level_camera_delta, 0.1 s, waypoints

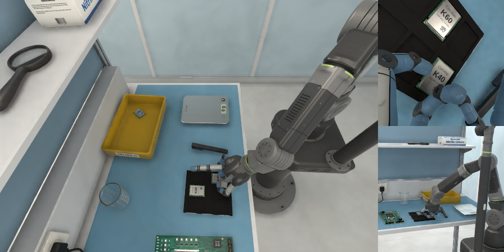R 59 681 230, -56 83 3, 8 2 100, 38, tips 0 -27 133, 115 0 129, 0 27 132, 21 0 95. Camera 1582, -6 82 57, 100 7 0

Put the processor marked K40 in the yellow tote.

R500505499500500501501t500500500i500500500m500500500r500500501
